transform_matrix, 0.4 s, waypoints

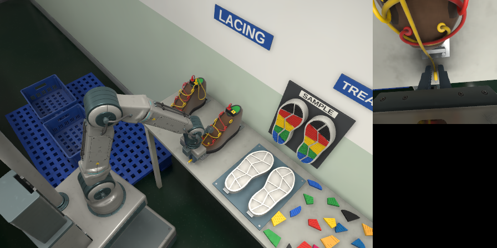R 397 -210 12, 0 0 -100, -22 -98 0, 15. Camera -97 -545 1034, 49 36 -79, 59 -80 0
matrix: 0.975 -0.220 0.004 0.397 -0.220 -0.975 -0.004 -0.210 0.005 0.003 -1.000 0.012; gripper: 0.015

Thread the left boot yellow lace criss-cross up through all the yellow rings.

matrix: 0.975 -0.222 0.006 0.397 -0.222 -0.975 -0.004 -0.210 0.007 0.003 -1.000 0.013; gripper: 0.000
